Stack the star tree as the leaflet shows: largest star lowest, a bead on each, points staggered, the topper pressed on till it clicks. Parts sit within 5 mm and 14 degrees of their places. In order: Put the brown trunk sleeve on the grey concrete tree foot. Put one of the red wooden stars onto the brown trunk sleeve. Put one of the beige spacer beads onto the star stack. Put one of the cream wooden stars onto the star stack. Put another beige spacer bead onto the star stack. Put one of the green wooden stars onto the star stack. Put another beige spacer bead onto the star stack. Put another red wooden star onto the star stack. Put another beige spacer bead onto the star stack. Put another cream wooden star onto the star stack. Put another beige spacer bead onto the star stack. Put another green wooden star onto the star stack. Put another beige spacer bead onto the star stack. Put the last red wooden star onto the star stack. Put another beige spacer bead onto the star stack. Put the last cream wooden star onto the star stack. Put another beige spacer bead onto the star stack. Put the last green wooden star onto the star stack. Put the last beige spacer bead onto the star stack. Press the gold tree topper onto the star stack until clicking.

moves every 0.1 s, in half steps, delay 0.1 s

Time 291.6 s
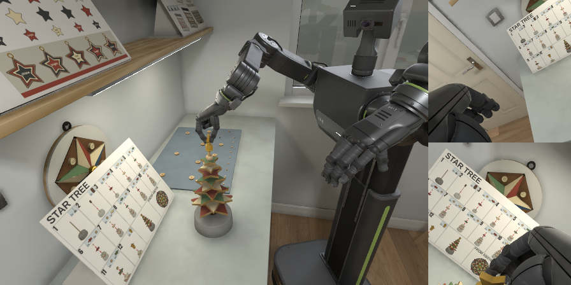C530 R493595414496600492403498522003t512530604i521544605m504546605r491536547l482535543e541546486 L557569337500600500599500516081t513510603i518411604m503410605r489410602l476412586e651551341

R501512503t503515495
R503510504e493514501
hold
hold
hold
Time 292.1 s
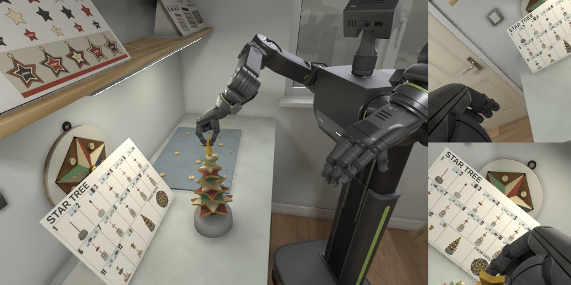C530 R493597414496600493403497522003t512530604i521544605m504546605r491536547l482535543e540547486 L557569337500600500599500516081t513510603i518411604m503410605r489410602l476412586e651551341

hold
hold
R503502504
R503506504
R503508504
R501508503
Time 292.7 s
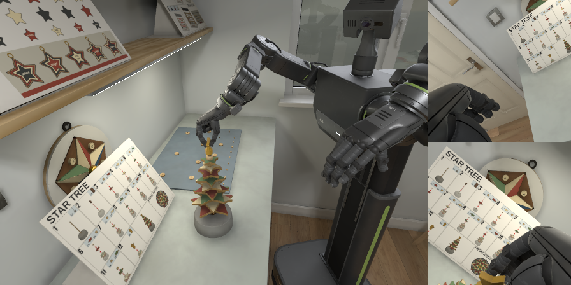C530 R493598415496600493403497522003t512530604i521544605m504546605r491536547l482535543e540548486 L558569337500600500599500516081t513510603i518411604m503410605r489410602l476412586e651551341

R501508503
R503508504
R503508504
R503510504
R503512504
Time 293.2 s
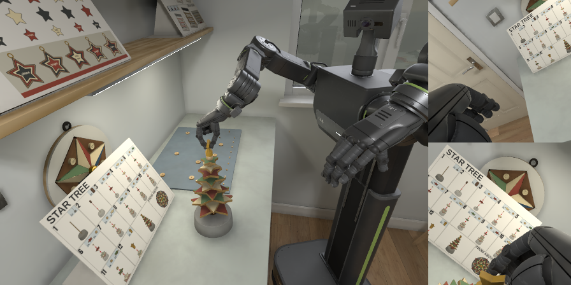C530 R492599415495600493403497522003t512530604i521545605m504546605r491536547l482535543e539548486 L558569337500600500599500516081t513510603i518411604m503410605r489410602l476412586e651551341

R503516504
R504518502
R502516501e492518498
R504516502e491520500
R502518501
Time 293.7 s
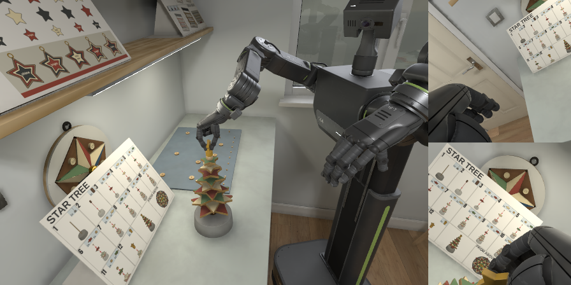C530 R492600415495600492403497522003t513530604i521544605m504546605r491536547l482535543e539549486 L558569337500600500599500516081t513510603i518411604m503410605r489410602l476412586e651551341

Rt503515495i497492497
hold
hold
R504510502
R504508502
R504504502
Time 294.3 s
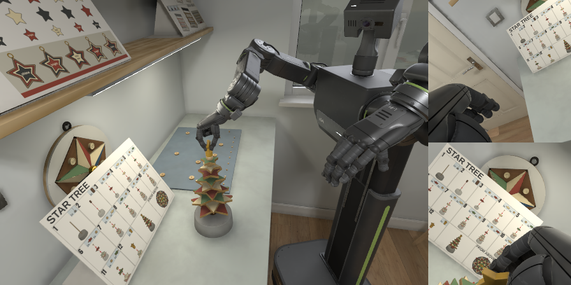C530 R492601415495600492403497522004t513530604i520545605m504546604r491536547l482535543e538551486 L558569337500600500599500516081t513510603i518411604m503410605r489410602l476412586e651551341

R504500502
R504496502
R504492502
hold
hold
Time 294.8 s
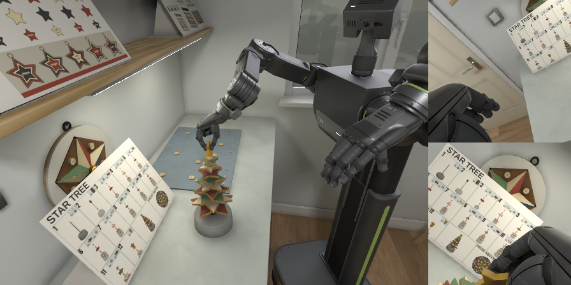C530 R492600415496600493403497522004t513530604i520545605m504546605r491536547l482535543e538551487 L557569337500600500599500516081t513510603i518411604m503410605r489410602l476412586e651551341

hold
Rt501508498i499496499m500497499
Rt500499500i500499500m500499500
Ri500501500m500501500
Rt500498499i500501499m500501499
Ri500502499m500502499
Rt500497500i500503500m500503500
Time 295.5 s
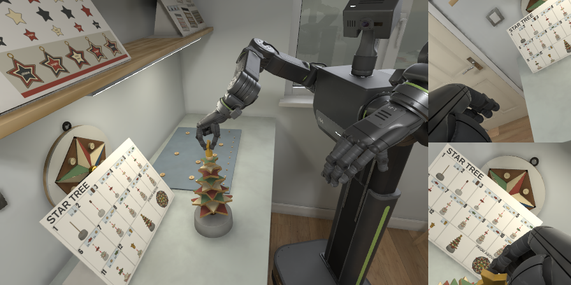C530 R493600415496600493403497522008t512528604i520547605m504549605r491536547l482535543e538550487 L558569337500600500599500516081t513510603i518411604m503410605r489410602l476412586e651551341

Rt500492500i500511500m500509500r500500501l500500501
Rt500487500i500515500m500513500r500498505l500498504
Rt500484500i500517500m501516500r500499504l500499503
Rt500487500i500514500m501514500
Rt500493500i500508500r500500502l501500501
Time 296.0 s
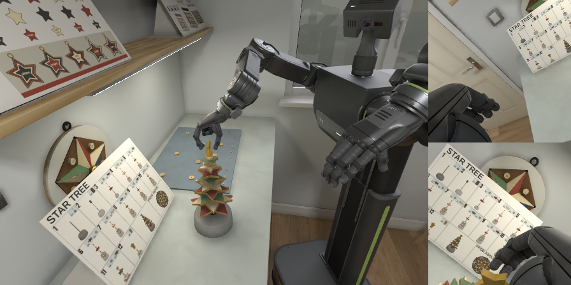C530 R493600415496600493403497522035t512515604i520562605m504562605r491534551l481533546e538550487 L558569337500600500599500516081t513510603i518411604m503410605r489410602l476412586e651551341

Rl501500501
Rm500501500l500500501
Rr500500502l500500501
Rl500500501
Rr500500502l500500501
Rl500500501
hold
R503492511l501500501e504490502
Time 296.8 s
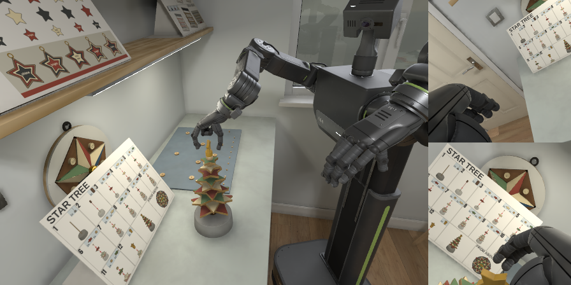C530 R493600415496600493403497522050t512508604i520570605m505571605r491534555l481533549e538550487 L557569337500600500599500516081t513510603i518411604m503410605r489410602l476412586e651551341

R507478522e508476515
R512464541e517452532
R523452560r500499500e526432548
R536448576e539416562
R553452592e557404571
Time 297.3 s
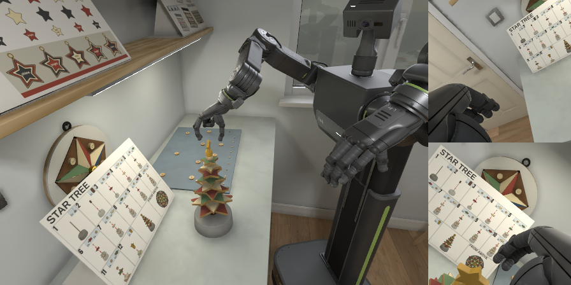C530 R496593423495600492403497522050t512508604i520570605m505571605r491534555l482533550e542539495 L557569337500600500599500516081t513510603i518411604m503410605r489410602l476412586e651551341

R562460597e561410576
R563466595e555430579
R558470583e545450572
R546476567e543460555
R534484547e538470534
